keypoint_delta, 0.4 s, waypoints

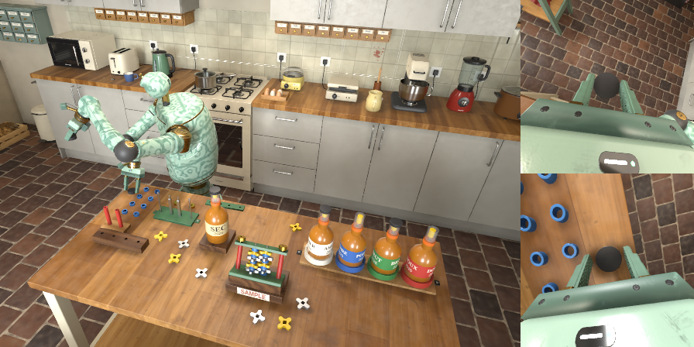R -657 1087 1503, -14 92 -38, -95 -1 31, 57. L -868 755 1465, -64 76 8, 11 -1 99, 44. Base. Camera 1106, 1 54 84, 100 -2 0

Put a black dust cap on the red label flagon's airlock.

R500502500500501501500501501 L500500500499500490501500510 B500500500
